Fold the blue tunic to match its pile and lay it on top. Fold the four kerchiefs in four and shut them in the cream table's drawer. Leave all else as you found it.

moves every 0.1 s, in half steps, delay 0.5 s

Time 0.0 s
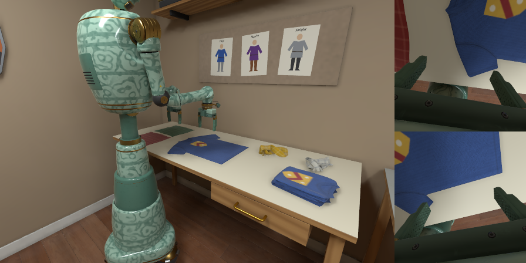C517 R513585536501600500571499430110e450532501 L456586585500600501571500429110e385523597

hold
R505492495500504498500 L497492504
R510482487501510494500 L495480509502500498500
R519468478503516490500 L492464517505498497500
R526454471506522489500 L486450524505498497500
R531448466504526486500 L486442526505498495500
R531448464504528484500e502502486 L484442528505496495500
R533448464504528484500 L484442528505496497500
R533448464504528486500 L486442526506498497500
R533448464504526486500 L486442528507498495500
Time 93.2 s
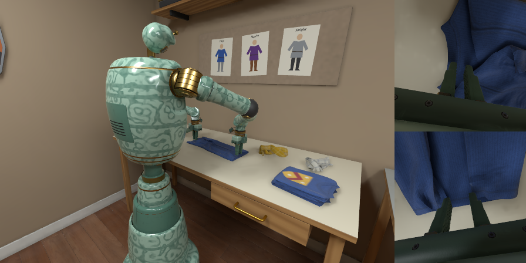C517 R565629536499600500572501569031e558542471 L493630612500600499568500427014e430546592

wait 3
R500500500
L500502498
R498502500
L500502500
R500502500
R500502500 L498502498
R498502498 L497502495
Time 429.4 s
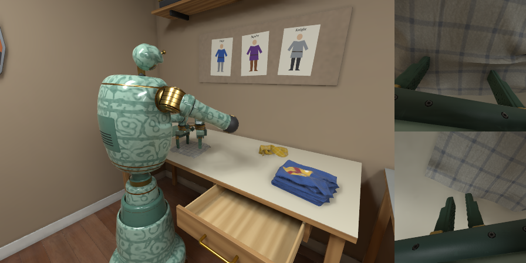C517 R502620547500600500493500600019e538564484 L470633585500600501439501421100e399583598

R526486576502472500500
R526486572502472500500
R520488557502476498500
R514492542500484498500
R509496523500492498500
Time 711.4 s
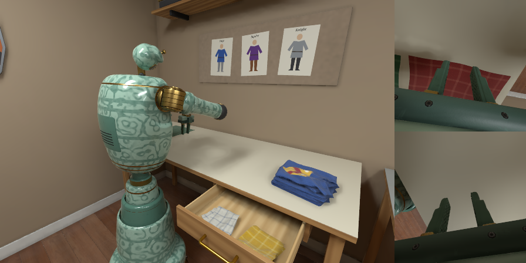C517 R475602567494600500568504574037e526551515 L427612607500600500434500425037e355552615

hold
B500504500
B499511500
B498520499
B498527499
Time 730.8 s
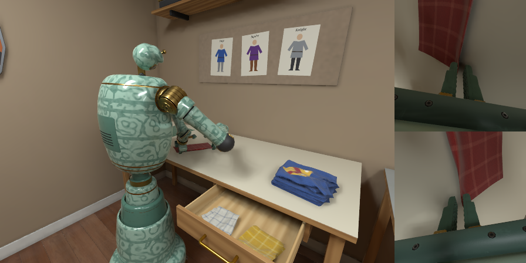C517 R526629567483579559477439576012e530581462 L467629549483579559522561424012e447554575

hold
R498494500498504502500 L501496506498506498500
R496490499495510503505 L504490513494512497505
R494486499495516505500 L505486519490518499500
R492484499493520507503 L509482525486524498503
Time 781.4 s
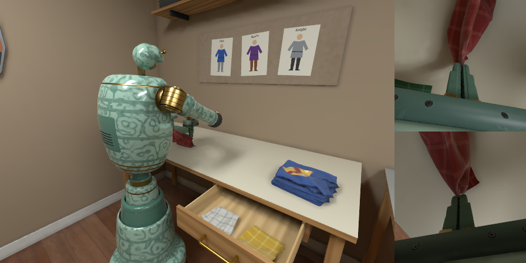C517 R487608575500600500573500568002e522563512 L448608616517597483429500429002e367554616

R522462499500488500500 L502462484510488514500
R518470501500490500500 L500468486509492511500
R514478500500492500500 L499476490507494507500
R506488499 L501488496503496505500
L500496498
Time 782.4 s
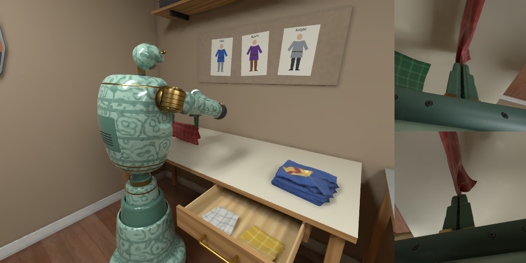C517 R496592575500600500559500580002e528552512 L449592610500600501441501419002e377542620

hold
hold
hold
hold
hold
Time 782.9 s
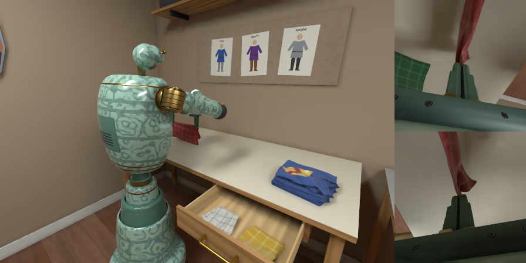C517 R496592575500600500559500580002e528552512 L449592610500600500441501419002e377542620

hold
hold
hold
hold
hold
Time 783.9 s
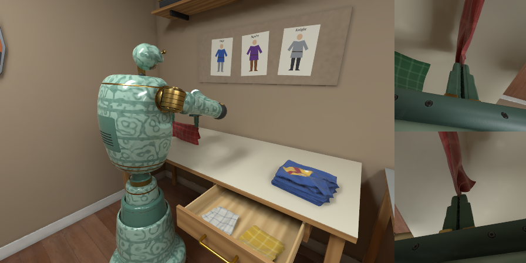C517 R496592575500600500559500580002e528552512 L449592610500600500441501419002e377542620

hold
hold
hold
hold
R504500503500494500500 L499500494500496500500
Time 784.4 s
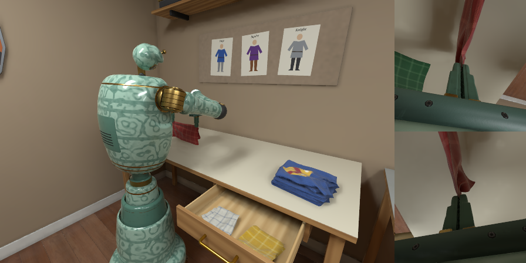C517 R496592575500600500559500580002e528552512 L449592610500600500441501419002e377542620

R509500507500488500500 L499500490500490500500
R516500514500484500500 L500502486500484500500
R520500519500480500500 L499502482500480500500
R521502521500478500500 L499502482498480500500
R521502521502478498500 L499502482498478500500
R522502519502478498500 L499502482500478500500
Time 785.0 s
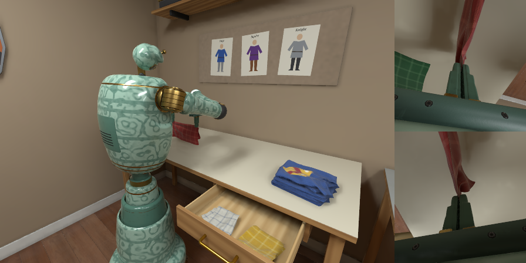C517 R497593575500600500558500581002e527553512 L449592610500600500442501418002e377542620

R520502519500478500500 L499502480500478500500
R520500519500478500500 L499502480500478500500
R519500521500478500500 L499502480500480502500
R519502523502478498500e480510513 L501502480500480502500
R517502523502478498500 L505502478500478500500
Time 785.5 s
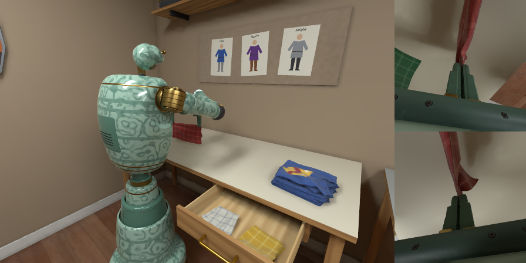C517 R503593581500600500540500592002e524554514 L449593605501600500460500408002e378541620

R513504522500478498500 L507504479500478500500
R513504522500478500500 L509504477498478500500
R511502524500478500500 L511504477498478500500
R511502524502480498500 L511504477500478500500
R511504524502478498500 L511504477500478500500e520504499
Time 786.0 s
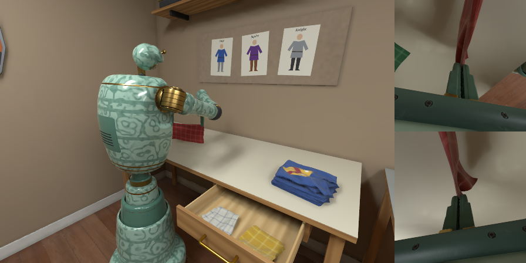C517 R508594587500600500522500598002e521555518 L449594600500600500477500403002e379541620

R509504523500478500500 L511502477500478500500e518506499
R511504524500478500500 L511504477500480500500
R511502526502478498500 L511504477500478500500
R511502524502478498500 L509504477500478500500
R509502523502480500500 L509502477500480500500
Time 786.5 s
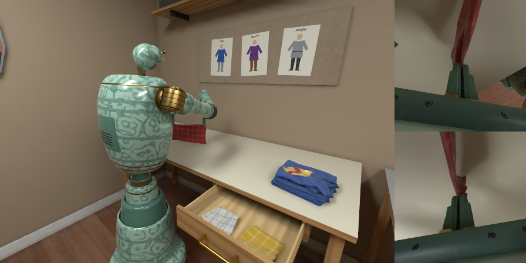C517 R511595594500600500499500600002e514554524 L452595593500600500501500400002e385540620

R509502519502484500500 L508502483500484500500
R508502513500488498500 L506502487500488500500
hold
R502498502500498498500 L499500496498498500500
hold
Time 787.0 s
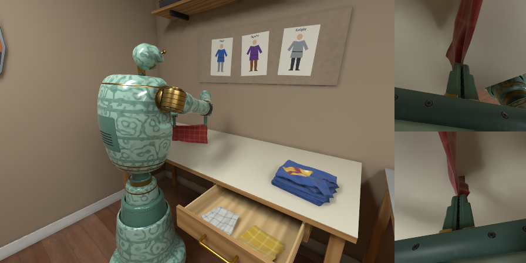C517 R514596600500600500480500598002e508550528 L455596588501600500519500402002e389540620

L498500500500500502500
hold
hold
hold
L496498499
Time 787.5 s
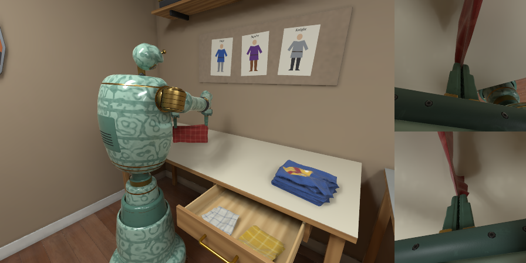C517 R515597603500600500471500596002e504546532 L457597585501600500529500404002e392540620

hold
hold
hold
hold
hold
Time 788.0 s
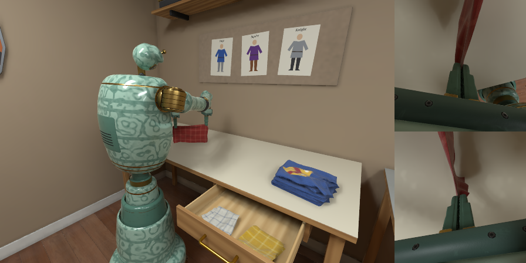C517 R515597603500600500471500596002e504546532 L457597585501600500529500404002e392540620

hold
hold
hold
hold
hold
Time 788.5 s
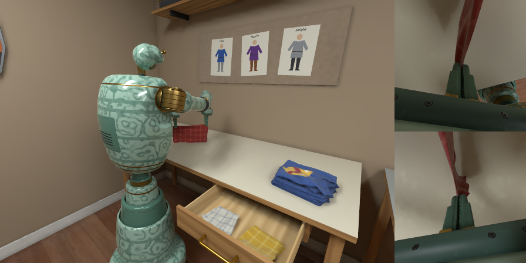C517 R515597603500600500471500596002e504546532 L456597585501600500529500404002e392540620

hold
hold
hold
hold
R501492496 L500494500
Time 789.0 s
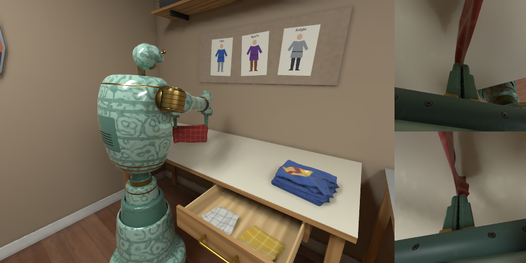C517 R515597603500600500471500596002e504546532 L456597585501600500529500404002e392540620

R499488496502502498500 L500490500
R499492496
hold
L500498500
L500498500
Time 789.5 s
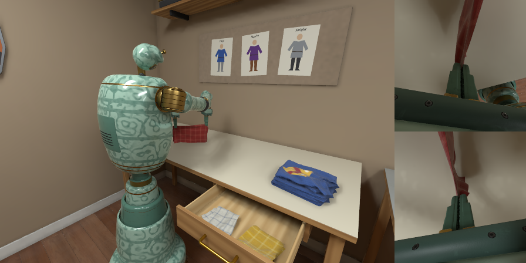C517 R515597603500600500471500596002e504546532 L456597585501600500529500404002e392540620

hold
R500498498
hold
hold
hold
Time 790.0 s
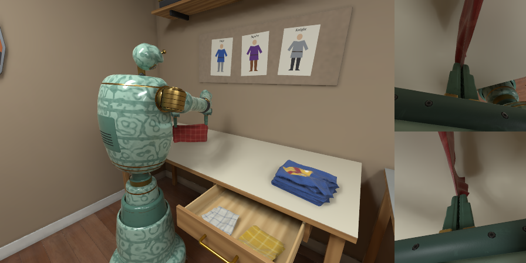C517 R515596603500600501471500596002e505547531 L457596586500600500529500404002e393539620

hold
R501508496502500500500 L501508496502500502500
R501520492504500503500 L503520490504500503500
R502530484508500503500 L506530483508500503500
R503536478510500503500 L507536479510500503500
R506538473509500505500 L508538473512500504500
R506536471509500505500 L508536471512500504500
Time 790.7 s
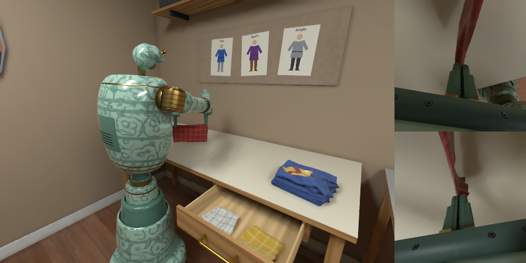C517 R515596603500600501472499596002e506548530 L457596586500600500529500404002e393539620

R508536469510500503500 L508534469510500503500
R508534469510500503500 L506534469510500503500
R508534469510500503500 L508534469510500503500
R508534469510500503500 L508534469510500501500
R508534469512500504500 L508534469510500501500e540524475
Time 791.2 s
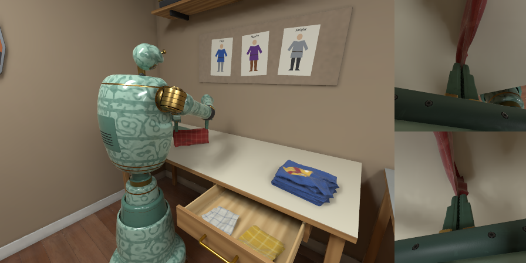C517 R516604598498600507472492596002e513558523 L459604581497600507528508404002e400542618

R506532469514500504500 L508532469512500504500e545522470
R508532469517500506500 L507530467517500506500
R508530469519500507500 L509528467522500505500
R508530469521500507500 L509528467522500505500
R508528469521500507500 L508528469521500507500
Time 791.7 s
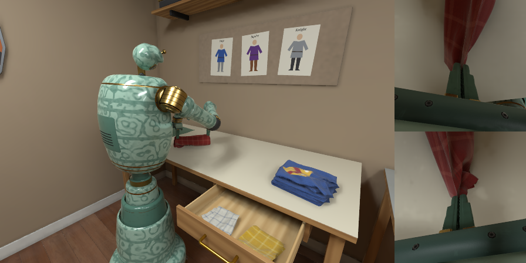C517 R519615589495598517472482594002e520572506 L461615572494598518528519406002e414548611

R508524469521500507500 L508524469521500507500
R508522471523500507500 L508520469521500507500
R508520473523500507500 L506518473521500507500
R506516475522500505500 L506516475522500505500
R505510480518500504500 L505512478516500504500
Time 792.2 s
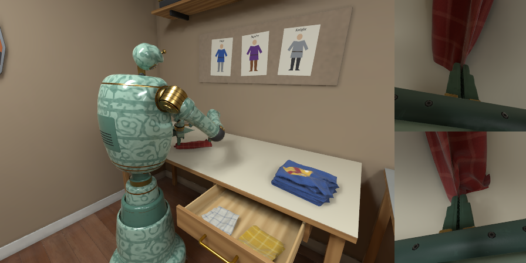C517 R521623581490594532474466590002e523580492 L464623564490594533527534410002e428550602

R504508484514500504500 L502506484512500504500
L501502492
L500500498
hold
hold
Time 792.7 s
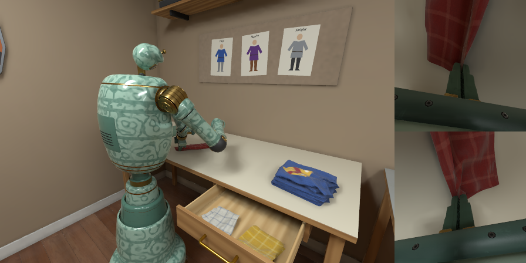C517 R523629573484585551476447581002e522588474 L466629556484584552524554419002e443551585

R501500490502500500510 L501500490502500500510e501512492
R505500480504500501500 L505502480504502501500e505516480
R505500477504502501500 L505502477504502501500e507514477
R505500478504500501500 L505498478504500501500e507512477
R505496480 L505494480
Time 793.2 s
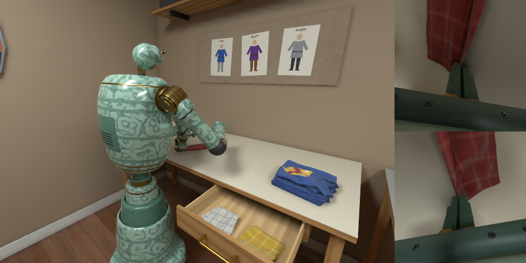C517 R524630572483581556477442578002e522589469 L467630554483581556523558422002e446551580

R504490482500500500500 L504490482
R504486484496500499500 L504486484496500497500
R504484486494500499500 L504484486
R501488492 L503488492496500499500
hold
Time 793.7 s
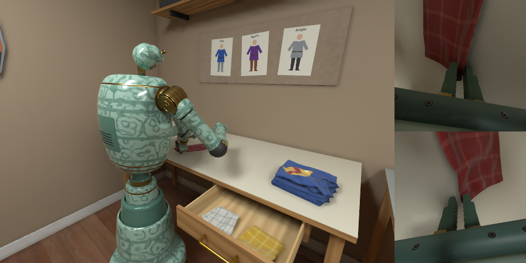C517 R525630567483580558477439576012e522589464 L468630550482579558522561424012e447554576

hold
L498500500
hold
hold
R500492500496500497528 L500494500498500498528
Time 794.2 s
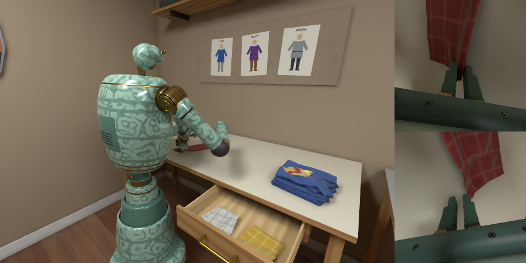C517 R526627563483581556477441578012e524587461 L469627546483581556523559422012e448552574

R500486500492500497500 L500486498492500497500
R500478500486500496500 L500478498486500496500
R500472500482500496500 L498472500482500496500
R497470506483500494500 L497472508482498496500
R494472511481500493500 L496474514483498494500e471500548
R494474515480500495500 L496474516483500494500
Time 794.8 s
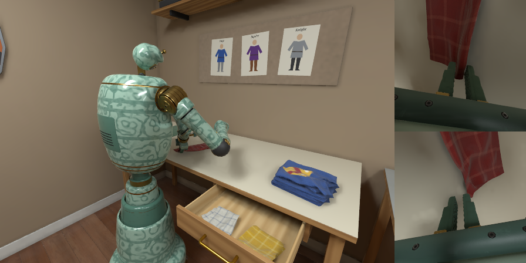C517 R526626563484582555477443579012e525587462 L469626546484582555523557421033e448552575

R496474518482498496500 L494474517482500496500
R496472516482498496500 L496474516482500496500
R494474513482500496500 L496476514483500494500
R494478511485500494500 L494480511484500496500
R497484510488500496500 L495486509490500497500
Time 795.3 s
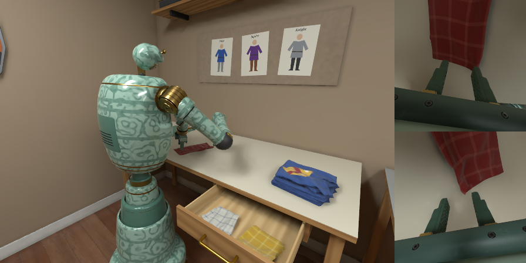C517 R526619565488591541474458587040e529582470 L468619548488590541526543413040e443550586

L497492504496500499500
hold
L500500500500500500500
L500500500
hold
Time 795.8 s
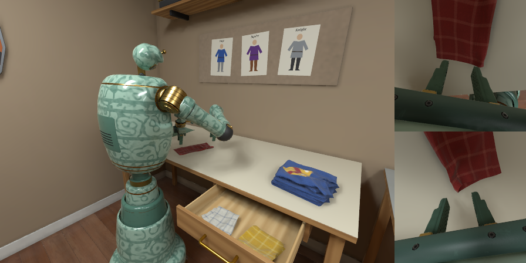C517 R524612569493596525472474592040e532574485 L467612552493596526528527408040e432549598

hold
R496498497500506500500 L501500504500506500500
R492498497500510502503 L505500511498514500500
R489500494499516506500 L509500519494520497500e474524514
R485500492499522508500 L511500524492526497503e465530517
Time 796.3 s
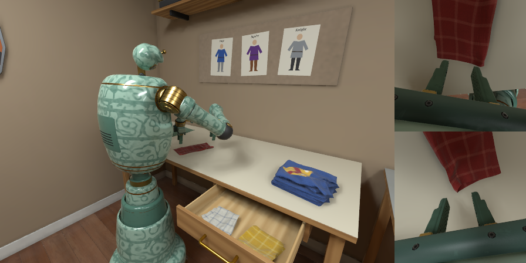C517 R524612569492597525472474592040e532574485 L467612552493597525528526408040e432549599

R483500492499524508500 L513500526494530497500e466526515
R483500492501524506500e495510491 L513500526494530497500e468524514
R485500492501524506500e495512491 L513500526494530497500e466526513
R485498492499522508503 L513500526494528497500
R485498492499522508500 L513498524495528495500
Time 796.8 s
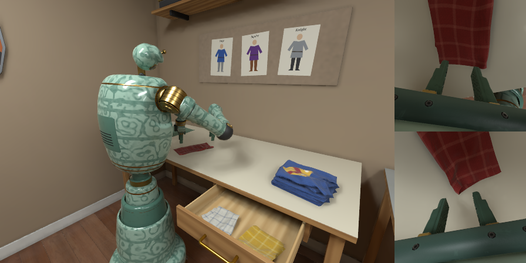C517 R522612568492596525485474595043e532574484 L469612556497598522514522404043e427553601

R483500492499522508500 L513500524493530495503
R483498492499524506500 L513500524492530497500
R485500492499524506500 L513500526494530497500
R485500492501522508500 L511500524494530497500
R485500490501522508503 L511498524494530497503
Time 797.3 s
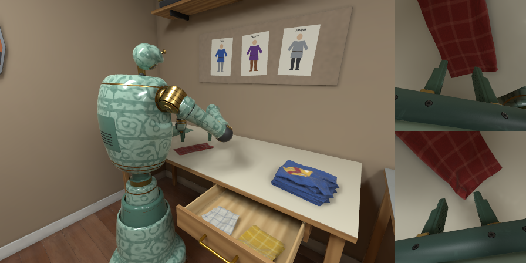C517 R518612566491596527508473596046e531576481 L473612563505599516487517402043e418560605

R483498492499524508500 L513498524494528497500
R483500494499524508500 L513500524493528495500
R483502494499524508500 L511502522493530495500
R481504493499524508503 L509504519494528497500e484518496
R479506493499524510500 L510506516494526497500
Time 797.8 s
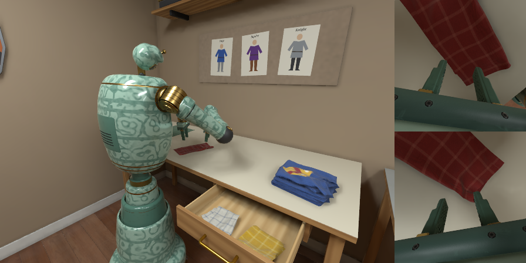C517 R514612564491595529529474592048e531577479 L476612569510599508462511408049e412563606

R477508495498526512500 L510510514492524497503
R476510497498526512500 L509512511492522497500
R474512496498526512500e486518496 L509512511492524497500
R474512496498528512500 L509512511492524497500
R474510496498528514503 L509512509492522497500
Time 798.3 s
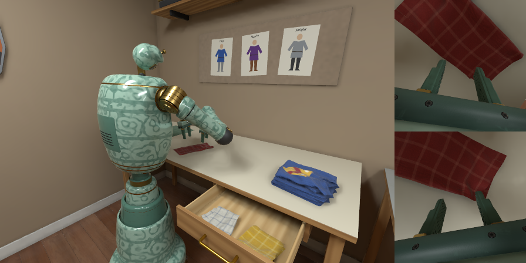C517 R509613562491595531551478583052e531578477 L479613575514599498439507421049e407567607

R474510496498526514500 L509514511492522497500
R474512496496526512500 L509512511492524497503
R474512496496528512500 L509512511492524497500
R476512497498526512500 L509512509492522497500
R480510497499520510500 L507510507494518497500
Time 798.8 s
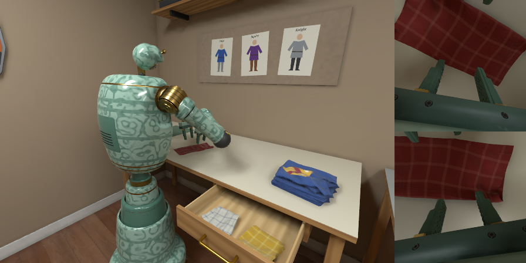C517 R502616561487594532575488565055e527582476 L482617579514598486422503438052e405571605

R486506498499514508500 L503506506496512499500
R492502499499508504500 L501502504498506500500
hold
hold
hold
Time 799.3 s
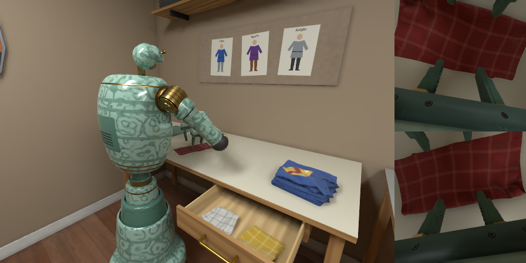C517 R496620560485593533589499545055e524586475 L485620582512596476410500455055e406573603

R498504500 L500506498
R498512500500502500500 L501512496500502500500
R496520499 L501520496
R496524501502504498500 L499524496500504500500
R496526501 L499526494
R496526501500502500500 L501526494500502500500
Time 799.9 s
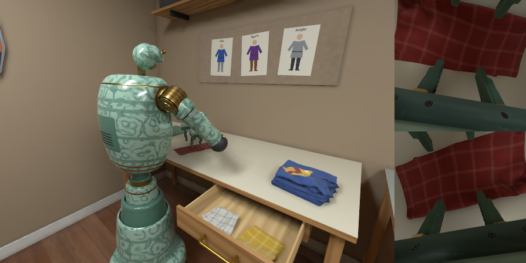C517 R495620560484593534591500542055e524586475 L485621582512596475409500458055e406573603

R496520501500502500500 L501520496500502500500
R498514500 L501514496
R498506500500502500500
hold
hold
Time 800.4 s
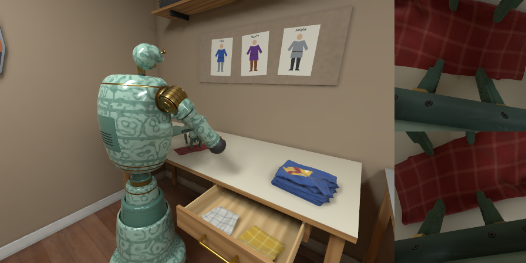C517 R494626561485593535592500540055e521589474 L485626581511596475408500460055e407575601

hold
R500502498 L500502500
R500506498 L500506500
R498508500 L500508500
R498508500 L500508500
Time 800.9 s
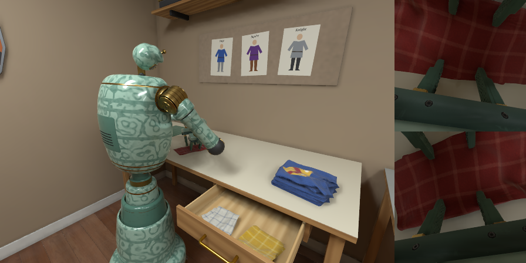C517 R494629561486593535592500538055e520590473 L485630581511596474408500461055e407577600

R498508500 L498508500
R500508500 L498508500
R500508500 L500508500500500500497
R500508498 L498510500500500500496
R500510498 L498510500
L498510500500500500503
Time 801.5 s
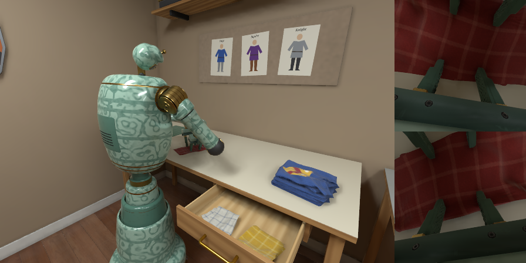C517 R494631561486593535592500538055e519591473 L485631581511596474408500461055e407578599

hold
hold
R500508500 L498508500
hold
hold
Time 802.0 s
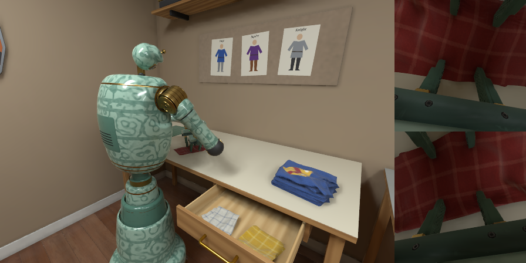C517 R493631561486593535592499538055e519591472 L485632581511596474408500461052e407578599

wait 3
L498510500500502502500
hold
R500508498500500500492 L498508500502500502493
hold
R500510500 L498510500500500500500
hold
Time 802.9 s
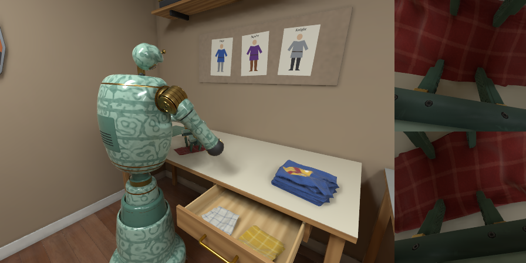C517 R493631561486593535592499538055e519591473 L485632581511596474408500461054e407578599

R500508500498500502494 L498508500500500502494
hold
R500508500498500500494 L498510500500500500493
hold
R500510498
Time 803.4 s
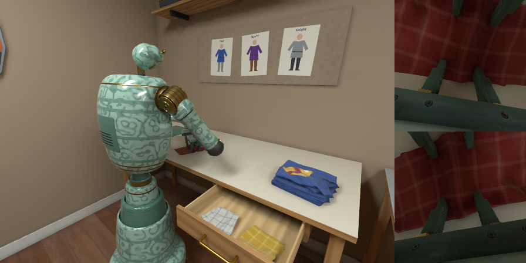C517 R493631561486592536592499538047e519591472 L485632581511596475408500461047e407578599

hold
R500508498500500500494 L498508500500500502494
hold
hold
L498510502
hold
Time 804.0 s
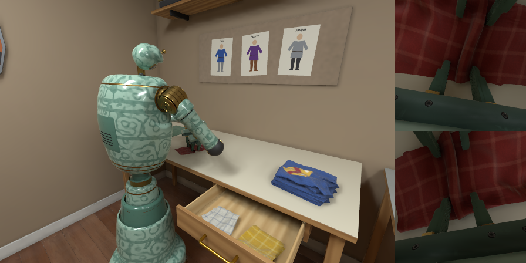C517 R494631561486593535592499538035e519591472 L485632581511596475408500461035e407578599

hold
R500510500
hold
R500508498498500502494 L498510500500500500494
hold
R500510500498500500500
hold
R500508500498500500493 L498508502500500502494
hold
